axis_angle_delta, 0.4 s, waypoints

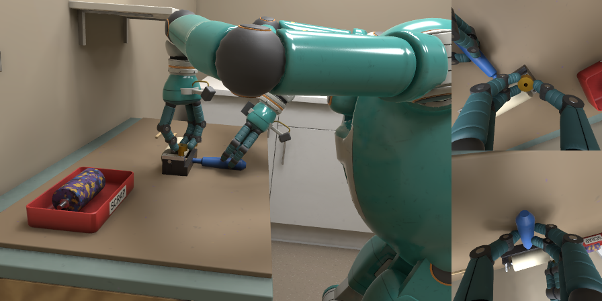R 398 93 35, 51 24 -83, -11 97 21, 18, tips 0 -19 145, 12 19 147, -12 14 144. L 492 173 81, -1 0 -100, 50 86 0, 18, tips 0 18 145, 12 -18 146, -12 -16 146. Base. Camera 254 934 309, 17 -94 -29, -98 -20 7

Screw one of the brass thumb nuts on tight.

right position: 0.0 0.0 0.0; gripper: 0.3; thumb: 0.0 1.0 -0.3; index: 0.0 -0.9 -0.3; middle: 0.0 -0.7 -0.3
left position: 0.1 -0.2 0.1; rotation: -0.01 0.00 -1.00 55.6; gripper: 0.2; thumb: 0.0 -1.3 -0.6; index: 0.0 1.1 -0.4; middle: 0.0 1.0 -0.4
base: 0.0 0.0 0.0
